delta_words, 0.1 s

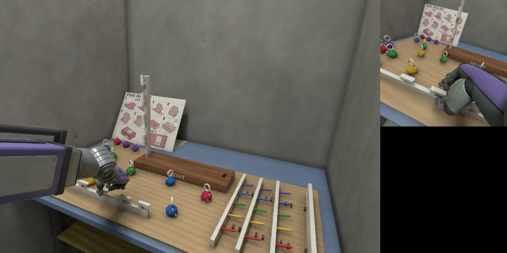R -266 451 687, -40 90 19, 42 0 91, 27, tips 15 27 122, 24 68 123, 7 68 123, -8 31 78, -18 32 70. Base. Camera 515, 1 30 95, 100 -4 0

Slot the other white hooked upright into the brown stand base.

R left 6 down 15 away 4 open 1t499500500i500501500m500500500r500500499l500500501
